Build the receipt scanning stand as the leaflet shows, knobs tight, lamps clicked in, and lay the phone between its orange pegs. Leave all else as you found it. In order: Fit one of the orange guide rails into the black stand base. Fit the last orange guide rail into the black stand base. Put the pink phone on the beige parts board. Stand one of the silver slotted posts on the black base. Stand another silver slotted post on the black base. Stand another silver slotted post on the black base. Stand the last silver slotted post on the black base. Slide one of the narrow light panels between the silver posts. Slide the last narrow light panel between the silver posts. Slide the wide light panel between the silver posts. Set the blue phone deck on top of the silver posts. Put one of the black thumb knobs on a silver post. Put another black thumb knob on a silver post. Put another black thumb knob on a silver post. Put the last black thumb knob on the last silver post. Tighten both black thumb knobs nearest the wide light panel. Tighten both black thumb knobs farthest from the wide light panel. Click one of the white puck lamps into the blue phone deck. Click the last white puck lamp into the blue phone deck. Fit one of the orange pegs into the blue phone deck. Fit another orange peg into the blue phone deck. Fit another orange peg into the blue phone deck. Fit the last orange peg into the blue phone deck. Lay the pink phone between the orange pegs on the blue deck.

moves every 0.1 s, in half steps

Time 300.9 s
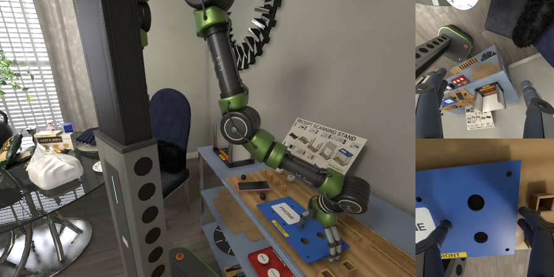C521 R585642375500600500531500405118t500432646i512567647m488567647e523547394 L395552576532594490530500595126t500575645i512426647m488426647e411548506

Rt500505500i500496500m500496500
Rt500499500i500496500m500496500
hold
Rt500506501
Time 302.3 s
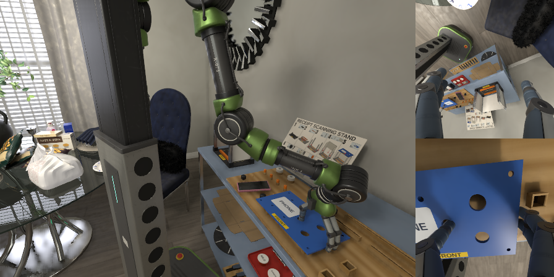C521 R585633378500600499531499405105t500440646i512562647m488562647e518549397 L395552576532594490530500595126t500575645i512426647m488426647e411548506

R475386591501500499500
R473384598501502496500
R472386600501504493500
R472388600503506491500
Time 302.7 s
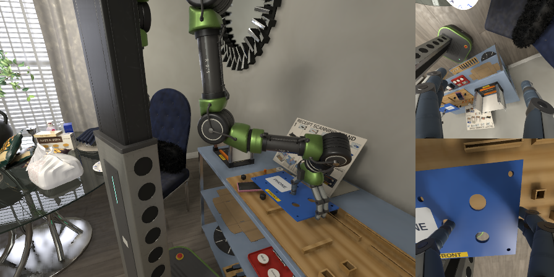C521 R582618392502600498530497405105t500440646i512562647m488562647e505551405 L395552576532594490530500595126t500575645i512426647m488426647e411548506

R469388600503508491500
R471390601504508493500
R471392604507506496500
R471396607
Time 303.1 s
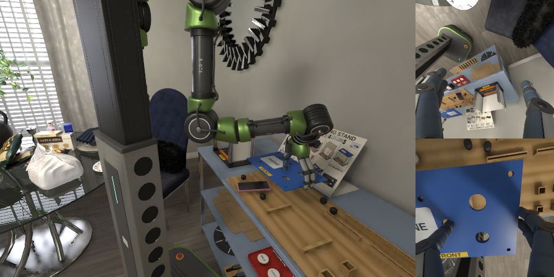C521 R577599410507600498526497404105t500440646i512562647m488562647e494551408 L395552576532594490530500595126t500575645i512426647m488426647e411548506

R471404613509500503500
R470410617506496505500
R469420624505494510500
R469428630503492511500
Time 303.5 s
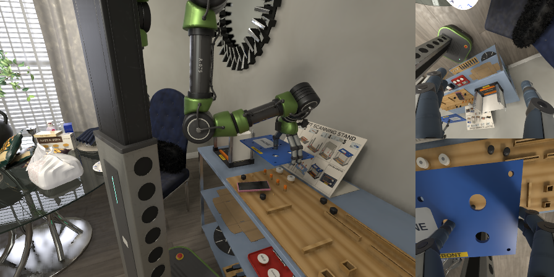C521 R572585428504600500528498404105t500440646i512562647m488562647e491550406 L395552576532594490530500595126t500575645i512426647m488426647e411548506

R469440635502492510500
R466450638502494507500
R465460643
R464468644503498503500
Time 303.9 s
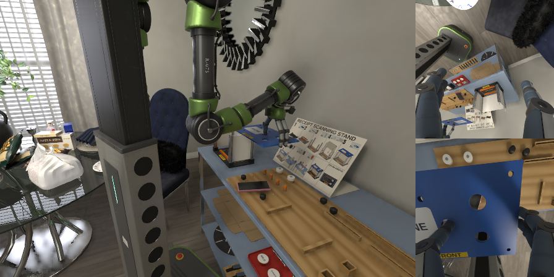C521 R567578447501600498531498405105t500440646i512562647m488562647e495551405 L395552576532594490530500595126t500575645i512426647m488426647e411548506

R464478647
R464488647
R464494647
R462496648
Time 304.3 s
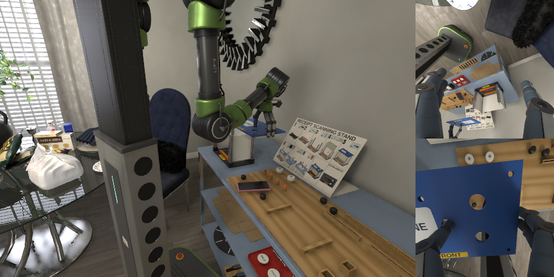C521 R562576469500600498531498405105t500440646i512562647m488562647e501551407 L395552576532594490530500595126t500575645i512426647m488426647e411548506

R462498648
R464498650
R464498650
R464498650
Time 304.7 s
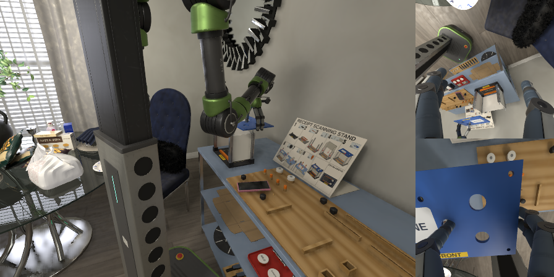C521 R555576495500600498531498405105t500440646i512562647m488562647e508550415 L395552576532594490530500595126t500575645i512426647m488426647e411548506

R465498648
R465496648
R467498647
R466502641
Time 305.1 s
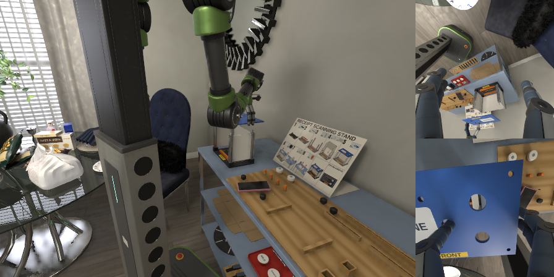C521 R550576518500600498531498405105t500440646i512562647m488562647e514547428 L395552576532594490530500595126t500575645i512426647m488426647e411548506

R471518621
R478536594
R488548560
R495550531
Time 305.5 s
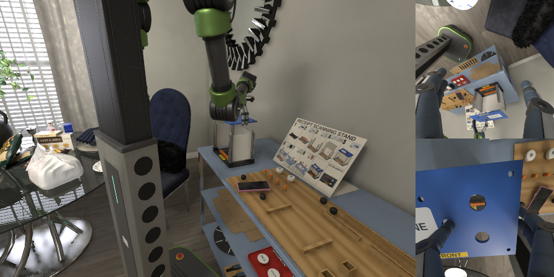C521 R546582532500600498531499405105t500440646i512562647m488562647e516544439 L395552576532594490530500595126t500575645i512426647m488426647e411548506

R500542511
R503532503
R501524499503502500500
R501520499
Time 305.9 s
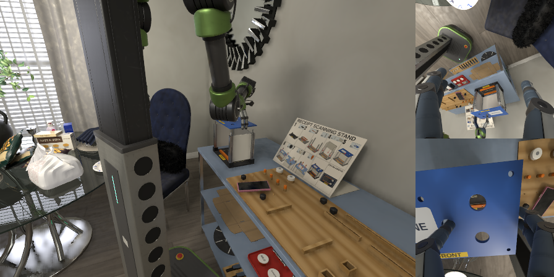C521 R546587533500600499531499405105t500440646i512562647m488562647e516544439 L395552576532594490530500595126t500575645i512426647m488426647e411548505

R501516499
R500514497503500500500
R500510497
R500506497504500501500
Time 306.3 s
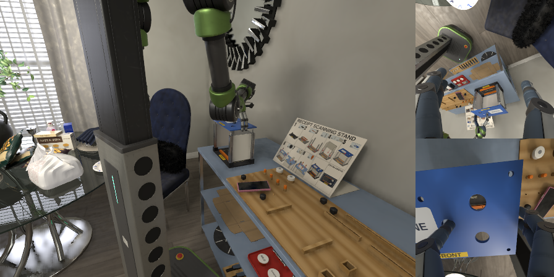C521 R546590534500600499531499405105t500440646i512562647m488562647e515544439 L395552576532594490530500595126t500575645i512426647m488426647e411548506

hold
hold
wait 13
R500496494
hold
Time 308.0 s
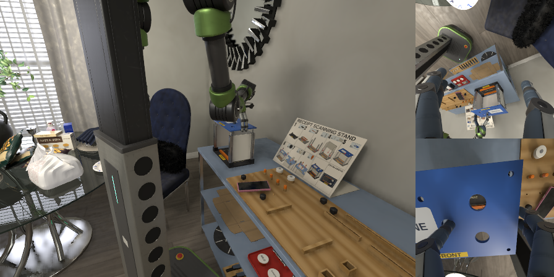C521 R546590534500600500530500405105t500440646i512562647m488562647e515544439 L395552576532594490530500595126t500575645i512426647m488426647e411548506

hold
hold
hold
R500502497
R500506497
